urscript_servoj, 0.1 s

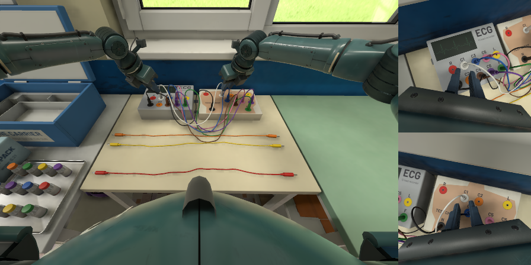R joints 98 25 -104 70 90 -57 22, 655 -115 99, 42 19 -89, 42 -91 1, 21. L joints 104 40 -107 85 94 -56 14, 607 176 117, 40 -23 -89, -52 -85 -2, 21. Torso joints 266. Base. Head 0 49. Camera 107 0 431, 66 0 -75, 0 -100 0
servoj([1.7150, 0.4382, -1.8187, 1.2184, 1.5748, -0.9948, 0.3763]) # right
rq_move(207) # right
servoj([1.8134, 0.6977, -1.8721, 1.4918, 1.6401, -0.9821, 0.2460]) # left
rq_move(207) # left
set_torso([0.266])
set_base([0.000, 0.000, 0.0000])
set_head([0.0009, 0.8497])

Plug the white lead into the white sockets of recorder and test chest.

servoj([1.8281, 0.4111, -1.8264, 1.1947, 1.6868, -1.2178, 0.2335]) # right
servoj([1.9108, 0.6671, -1.8619, 1.4625, 1.7219, -1.2105, 0.1231]) # left
set_torso([0.265])
set_base([0.000, 0.000, 0.0001])
set_head([-0.0006, 0.8480])
